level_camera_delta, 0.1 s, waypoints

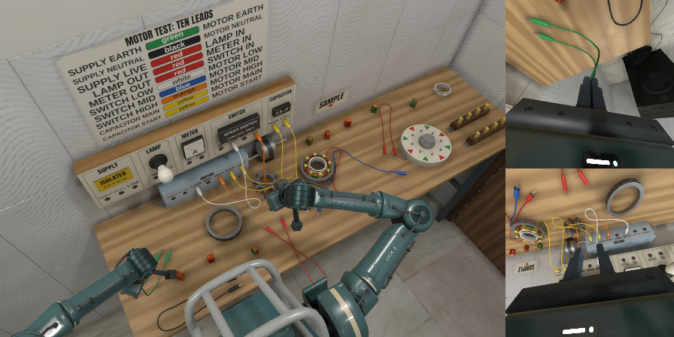R 59 1044 612, -28 82 50, -87 1 -49, 26. L -348 1128 372, -33 94 8, -24 0 -97, 2. Base. Camera 1288, -1 83 56, 100 1 0

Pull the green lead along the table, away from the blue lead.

R500500500499500500500 L494536477497500491498 B500500500
